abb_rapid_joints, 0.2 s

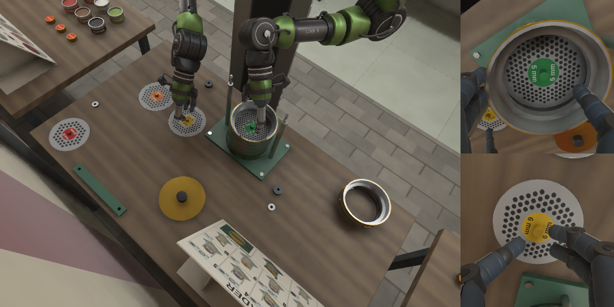R joints -26 -31 108 -26 -43 -140, 296 -150 53, 0 0 -100, -100 1 0, 25, tips 0 -22 145, 12 20 147, -12 20 147. L joints -50 -22 120 -40 -93 -99, 292 74 161, 0 0 -100, 82 57 0, 91, tips 0 49 150, 12 -59 150, -12 -60 149. Torso joints 751. Base. Camera 788 147 851, -45 -12 -89, -35 93 6
T_ROB_R: MoveAbsJ [-26.4,-31.1,107.7,-25.6,-42.6,-139.5], vmax, fine, tool0;
T_ROB_R: g_MoveTo 24.8;
T_ROB_R: Set_thumb [0.0,-21.5,145.5];
T_ROB_R: Set_index [11.5,20.4,147.2];
T_ROB_R: Set_middle [-11.5,20.3,146.8];
T_ROB_L: MoveAbsJ [-50.4,-21.6,120.0,-39.9,-93.2,-99.1], vmax, fine, tool0;
T_ROB_L: g_MoveTo 91.3;
T_ROB_L: Set_thumb [0.0,48.9,150.0];
T_ROB_L: Set_index [11.5,-59.4,149.5];
T_ROB_L: Set_middle [-11.5,-59.6,149.3];
Set_torso [751.5];
Set_base [0.0,0.0,0.0];

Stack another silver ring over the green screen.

T_ROB_R: MoveAbsJ [-26.4,-31.1,107.6,-25.6,-42.6,-139.5], vmax, fine, tool0;
T_ROB_R: g_MoveTo 24.9;
T_ROB_R: Set_thumb [0.0,-22.0,146.2];
T_ROB_R: Set_index [11.5,20.5,147.1];
T_ROB_R: Set_middle [-11.5,20.4,146.8];
T_ROB_L: MoveAbsJ [-50.3,-21.6,120.0,-40.0,-93.1,-99.1], vmax, fine, tool0;
T_ROB_L: g_MoveTo 79.1;
T_ROB_L: Set_thumb [0.0,45.9,149.0];
T_ROB_L: Set_index [11.5,-49.4,149.5];
T_ROB_L: Set_middle [-11.5,-49.6,149.3];
Set_base [0.1,0.1,0.0];
